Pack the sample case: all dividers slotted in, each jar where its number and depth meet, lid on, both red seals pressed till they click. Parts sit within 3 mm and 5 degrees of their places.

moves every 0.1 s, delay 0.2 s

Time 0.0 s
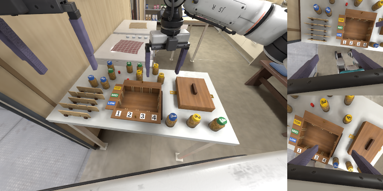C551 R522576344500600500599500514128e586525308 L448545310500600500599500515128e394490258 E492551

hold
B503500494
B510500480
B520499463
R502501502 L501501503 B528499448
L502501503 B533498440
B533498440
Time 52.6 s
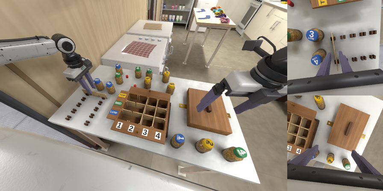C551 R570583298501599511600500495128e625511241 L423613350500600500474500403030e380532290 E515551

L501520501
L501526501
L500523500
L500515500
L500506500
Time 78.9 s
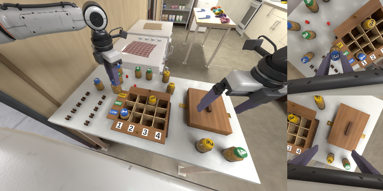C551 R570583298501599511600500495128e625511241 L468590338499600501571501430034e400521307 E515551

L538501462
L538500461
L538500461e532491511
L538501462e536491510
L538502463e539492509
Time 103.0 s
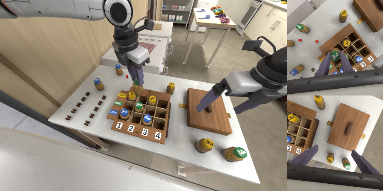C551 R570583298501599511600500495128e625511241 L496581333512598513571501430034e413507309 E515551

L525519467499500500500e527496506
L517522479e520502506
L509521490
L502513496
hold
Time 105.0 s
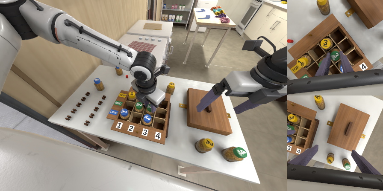C551 R570583298501599511600500495128e625511241 L509608316513598513571500430034e431514316 E515551

L499500500500500500517
hold
hold
hold
hold
hold
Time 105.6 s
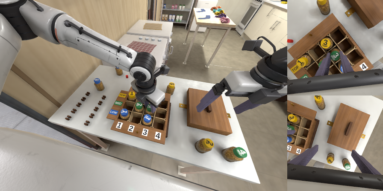C551 R570583298501599511600500495128e625511241 L509609316513598513571500430051e431514316 E515551

L500494500
L500483502500499500500
L498476511501498499500
L495475527502496498500
L491481541503495498500
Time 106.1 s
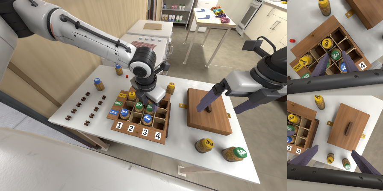C551 R570583298501599511600500495128e625511241 L508602318513598514572500431051e428512315 E515551

L490489549504494498500e486500497
L489495552504494498500e489502498
L489497553504494497500e489505499
L489499553504494497500
L488500554505494497500
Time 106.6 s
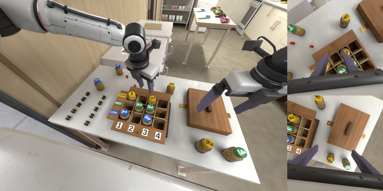C551 R570583298501599511600500495128e625511241 L503596344516597521579500439051e421513314 E515551

L489501553505494498500
L489501553504494498500e503508503
L489502553504494497500e504508503
L488503553505494497500e506510504
L488504552505494497500
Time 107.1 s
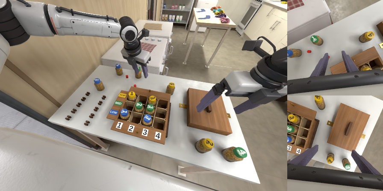C551 R570583298501599511600500495128e625511241 L497597370517594528585501447051e421517315 E515551

L489505552505493497500
L491508545504494498500
L494512532503496499500
L498510518503498499500
L499505507502499499500
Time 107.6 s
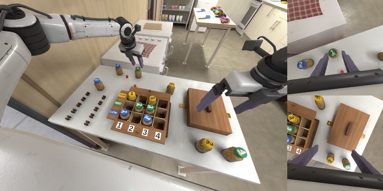C551 R570583298501599511600500495128e625511241 L491601397518591537590500457051e428526318 E515551

hold
hold
L501500500
L501505500
L501515498
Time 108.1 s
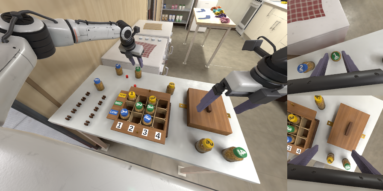C551 R570583298501599511600500495128e625511241 L491602399518590538591500458051e428528319 E515551

L500520498500500501500e503505501
L500517499
L501510500
L500505500
hold
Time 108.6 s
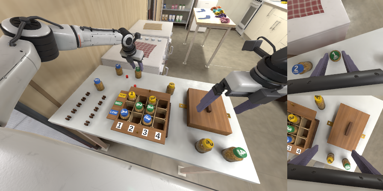C551 R570583298501599511600500495128e625511241 L491610399517591538591500458051e429530319 E515551

hold
hold
L500500500500500500480
hold
hold
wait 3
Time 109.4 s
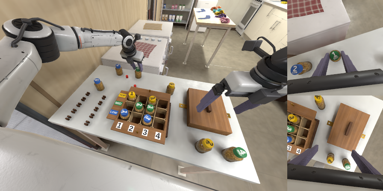C551 R570583298501599511600500495128e625512241 L491610399517591539591500458035e429531319 E515551

L500494498
L500482494500502500496
L499471485500505500500
L496467471500508500500
L495467460500510500500e466477487
L494470455499511500500e466477484
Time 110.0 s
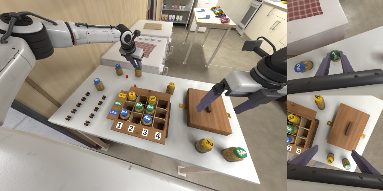C551 R570583298501599511600500495128e625512241 L490604395519591538589501455034e425527318 E515551

L494473453499511500500
L494475452499510500500
L494477450499510500500
L494480449499511500500
L494482449499511500500e474494481
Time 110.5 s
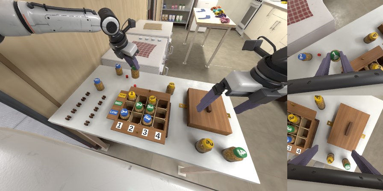C551 R570583298501599511600500495128e625511241 L487586369526590534578501437034e404516307 E515551

L494485448499511500500e476496481
L494490446499511500500e476498480
L493496446499511500500
L493506449499510501500
L494519455499510501500
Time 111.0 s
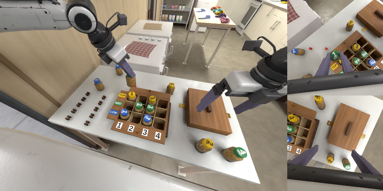C551 R570583298501599511600500495128e625512241 L484579344532590528565500424034e392514299 E515551

L497526468499509500500
L498527483499507500500
L499521493500505500500
L500510497
hold
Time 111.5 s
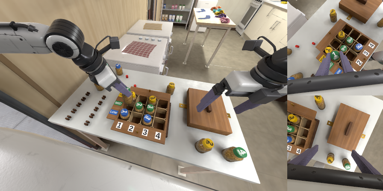C551 R570583298501599511600500495128e625511241 L482589324536591522551500414034e384521293 E515551

hold
hold
L499505501
L499511501499500500500
L499514500
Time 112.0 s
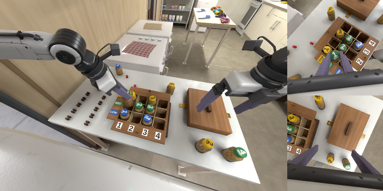C551 R570583298501599511600500495128e625511241 L482591323536591522550501413034e384522293 E515551

L500515500e501502502
L500517500e500503502
L500519500e501505503
L500521500e502506504
L500520500e503506504
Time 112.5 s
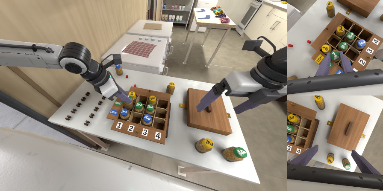C551 R570583298501599511600500495128e625511241 L481601324536591521550500413034e385524295 E515551

L500516500e501505503
L500510500
L500505500
hold
hold
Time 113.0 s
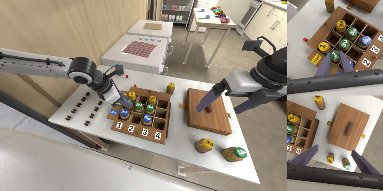C551 R570583298501599511600500495128e625512241 L481608324536591521550500413034e386527296 E515551

L500500500500500500517
hold
hold
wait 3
L500498500
L499488500500499500500
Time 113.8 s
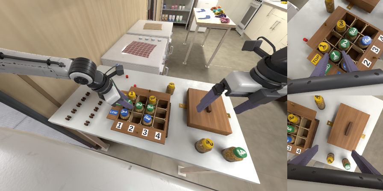C551 R570583298501599511600500495128e625512241 L481608324536591521550500413051e386527296 E515551

L496478502499498501500
L486475510497497504500
L475478520496496506500
L466485528495496506500
L461493531494495507500e495498494
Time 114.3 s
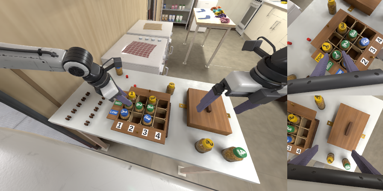C551 R570583298501599511600500495128e625512241 L479601326534592520552500415051e384524295 E515551

L459498533494495507500e498497497
L460501533495495507500e502497501
L459502533495495508500
L459502533495495508500
L459503533495494508500
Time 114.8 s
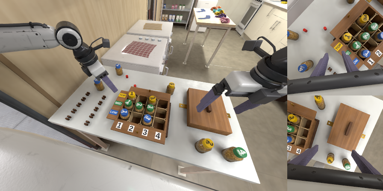C551 R570583298501599511600500495128e625511241 L458596342521597512560497420051e382523292 E515551

L459504533496494508500
L460506533496495507500e513498513
L462509531496495507500e516497515
L470512523496496506500
L481513515498497505500
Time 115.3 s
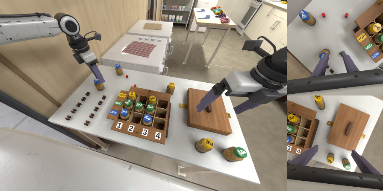C551 R570583298501599511600500495128e625511241 L434599362506600503568498427051e389522299 E515551

L491508507
hold
hold
hold
L499511500
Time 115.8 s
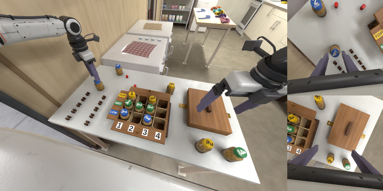C551 R570583298501599511600500495128e625511241 L427603367500600500571500429051e392523301 E515551

L499520500
L499520500
L500514500
L501508500
hold
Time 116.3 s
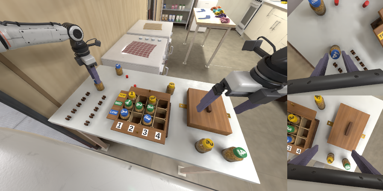C551 R570583298501599511600500495128e625511241 L426610367500600500571500429051e392526302 E515551

L500500500
hold
L500500500500500501480
L500500500
hold
hold
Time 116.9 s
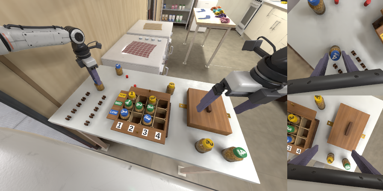C551 R570583298501599511600500495128e625511241 L427611367499600500571501429051e392526302 E515551

hold
hold
L501498500
L503489498500500499496
L509479494
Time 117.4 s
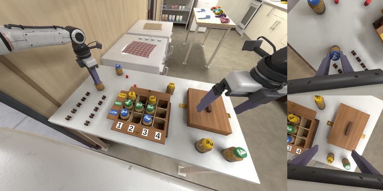C551 R570583298501599511600500495128e625511241 L427611367499600500571501429034e392526302 E515551

L520474484e499487497
L532473476e501483497
L538475472
L539477470499500500500
L540479469
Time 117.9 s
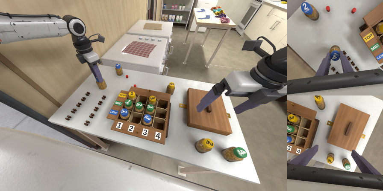C551 R570583298501599511600500495128e625511241 L437600359500600501571501429034e391521300 E515551

L541481469
L542483469e514485506
L542484469e518483507
L542484469e521484508
L542485469e522486508
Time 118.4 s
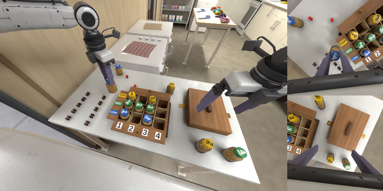C551 R570583298501599511600500495128e625511241 L462588341499600501571501429034e398513302 E515551

L542486469e525484508
L542488468
L543490468
L543492468
L543494468e538486506
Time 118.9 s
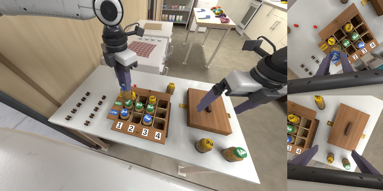C551 R570583298501599511600500495128e625511241 L482582325499600500571501430034e409506306 E515551

L543496468e540486504
L543499468e542490504
L543504468e544493503
L539514470e543499503
L534523474e541505503
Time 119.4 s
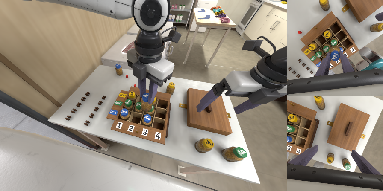C551 R570583298501599511600500495128e625511241 L506580308499600500571501430034e430499309 E515551

L523526484e529508503
L511524493e516508503
L503514498
hold
L500500500
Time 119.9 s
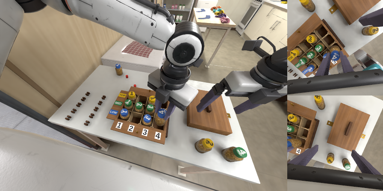C551 R570583298501599511600500495128e625511241 L519592298500600500571500429034e448500311 E515551

hold
L500501500
L499505501
L499509500
L500512500
L500515500
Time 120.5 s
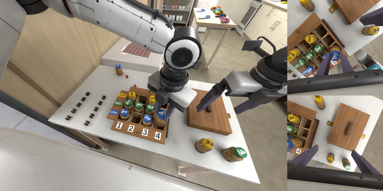C551 R570583298501599511600500495128e625511241 L519594298500600500571500429034e449502312 E515551

L500518500
L500520500
L500520500
L500520500
L500516500e506505501
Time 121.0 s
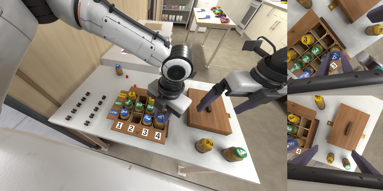C551 R570583298501599511600500495128e625511241 L519602298500600500571500429034e451506313 E515551

L500511500
L500504500
hold
hold
L500500500500500500517
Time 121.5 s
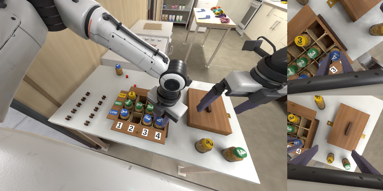C551 R570583298501599511600500495128e625511241 L519609298500600500571500429034e453509314 E515551

hold
hold
hold
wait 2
L500494501
L499483502501499500500
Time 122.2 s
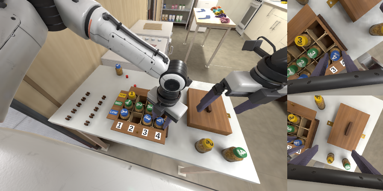C551 R570583298501599511600500495128e625511241 L519609298500600500571500429051e453509314 E515551

L495475509502498499500
L487474521503497498500
L480478533504497497500
L476484541504497497500e462493497
L474490544505496497500
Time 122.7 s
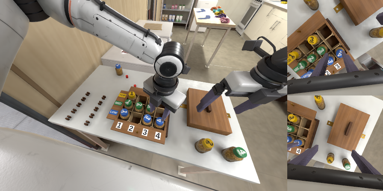C551 R570583298501599511600500495128e625512241 L514598307503600505573501432051e442504313 E515551

L474494545505496497500
L474497545505496497500
L473499546505496497500
L473500546505496497500e471506495
L473500545505496497500e474507495
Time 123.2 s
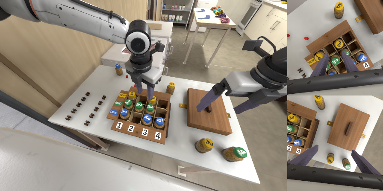C551 R570583298501599511600500495128e625511241 L501594329508599513578502437051e426504312 E515551

L474499545506496497500e476508495
L474500545506496497500e478509495
L473500545506496497500e482509496
L473501546505496496500e483510496
L473501545505496496500
